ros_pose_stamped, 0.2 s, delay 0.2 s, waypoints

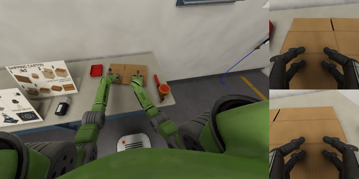R 664 -133 41, 75 -20 -63, -26 -97 -1, 40, tips 18 -28 147, 18 28 146, -18 27 146, -18 -29 147. L 726 97 38, 75 -20 -63, -26 -97 1, 41, tips 18 28 147, 18 -28 147, -18 -28 147, -18 25 146. Base. Head -9 58. Camera 99 -9 754, 52 -8 -85, -16 -99 0
right_pose: {position: {x: 0.6639, y: -0.1328, z: 0.0405}, orientation: {x: 0.895, y: -0.120, z: 0.427, w: 0.053}}
right_gripper: {position: 0.0397}
right_thumb: {thumb_x: 0.0184, thumb_y: -0.0277, thumb_z: 0.1466}
right_index: {index_x: 0.0184, index_y: 0.0280, index_z: 0.1465}
right_middle: {middle_x: -0.0184, middle_y: 0.0270, middle_z: 0.1463}
right_ring: {ring_x: -0.0184, ring_y: -0.0288, ring_z: 0.1468}
left_pose: {position: {x: 0.7264, y: 0.0971, z: 0.0383}, orientation: {x: 0.896, y: -0.116, z: 0.425, w: 0.059}}
left_gripper: {position: 0.0407}
left_thumb: {thumb_x: 0.0184, thumb_y: 0.0284, thumb_z: 0.1468}
left_index: {index_x: 0.0184, index_y: -0.0283, index_z: 0.1467}
left_middle: {middle_x: -0.0184, middle_y: -0.0283, middle_z: 0.1467}
left_ring: {ring_x: -0.0184, ring_y: 0.0251, ring_z: 0.1461}
base: {forward: 0.0000, left: 0.0000, turn_left: 0.000}
head: {pan: -0.161, tilt: 1.020}

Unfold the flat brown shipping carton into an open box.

right_pose: {position: {x: 0.6587, y: -0.1358, z: 0.0316}, orientation: {x: 0.898, y: -0.119, z: 0.419, w: 0.057}}
right_thumb: {thumb_x: 0.0184, thumb_y: -0.0277, thumb_z: 0.1467}
right_index: {index_x: 0.0184, index_y: 0.0277, index_z: 0.1470}
right_middle: {middle_x: -0.0184, middle_y: 0.0334, middle_z: 0.1478}
right_ring: {ring_x: -0.0184, ring_y: -0.0261, ring_z: 0.1464}
left_pose: {position: {x: 0.7185, y: 0.0962, z: 0.0292}, orientation: {x: 0.898, y: -0.122, z: 0.419, w: 0.056}}
left_gripper: {position: 0.0403}
left_thumb: {thumb_x: 0.0184, thumb_y: 0.0285, thumb_z: 0.1460}
left_index: {index_x: 0.0184, index_y: -0.0285, index_z: 0.1471}
left_middle: {middle_x: -0.0184, middle_y: -0.0285, middle_z: 0.1471}
left_ring: {ring_x: -0.0184, ring_y: 0.0356, ring_z: 0.1481}
base: {forward: -0.0001, left: -0.0004, turn_left: 0.000}
head: {pan: -0.165, tilt: 1.017}
